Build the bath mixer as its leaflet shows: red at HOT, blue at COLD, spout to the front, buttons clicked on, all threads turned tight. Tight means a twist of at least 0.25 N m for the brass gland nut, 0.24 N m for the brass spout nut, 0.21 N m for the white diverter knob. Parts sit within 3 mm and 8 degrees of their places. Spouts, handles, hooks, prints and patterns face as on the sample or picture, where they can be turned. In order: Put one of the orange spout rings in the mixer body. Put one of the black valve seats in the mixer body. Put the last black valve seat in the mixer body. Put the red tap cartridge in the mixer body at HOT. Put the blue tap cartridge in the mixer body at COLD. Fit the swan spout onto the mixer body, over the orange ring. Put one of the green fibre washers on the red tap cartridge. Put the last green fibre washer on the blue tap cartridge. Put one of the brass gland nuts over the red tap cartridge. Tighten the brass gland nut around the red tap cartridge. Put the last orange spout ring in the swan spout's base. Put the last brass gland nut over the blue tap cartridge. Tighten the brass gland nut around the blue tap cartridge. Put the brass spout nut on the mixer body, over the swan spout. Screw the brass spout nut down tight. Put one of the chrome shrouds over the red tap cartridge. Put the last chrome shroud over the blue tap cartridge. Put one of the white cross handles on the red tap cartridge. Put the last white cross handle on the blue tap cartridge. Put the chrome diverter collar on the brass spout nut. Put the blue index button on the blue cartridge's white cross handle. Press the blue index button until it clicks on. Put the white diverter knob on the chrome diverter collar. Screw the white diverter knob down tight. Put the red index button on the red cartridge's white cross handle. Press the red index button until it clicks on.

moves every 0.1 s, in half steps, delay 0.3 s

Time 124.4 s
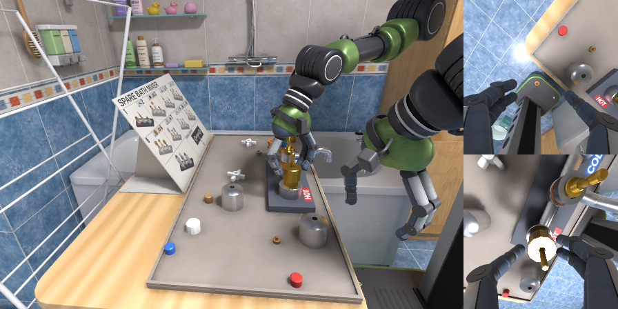C526 R532573389508600503591491540049t500466645i512532646m488532647e616495437 L554564334500600500448500586074t500546645i512455646m488455647e644500349

R503500501500522500500
R503500503500546500500t500505500m500495500
R503498503502572499500t500505500i500496500m500495500
R503498503502604499500t500504499m500497499
R501498504502630499500t500514496i500490498m500490497
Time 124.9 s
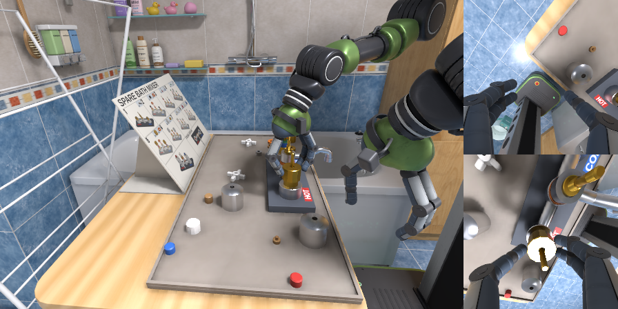C526 R532573389509600502594491532041t500470645i512528646m488528647e616495437 L554564334500600500448500586074t500546645i512455646m488455647e644500349

R502500506501650502500t500524491i500484495m500483495
R502498506501662502500t500527489i500482494m500482494
R502498506503668501500t500527490i500481494m500481494
R504498505503670501500m500480494
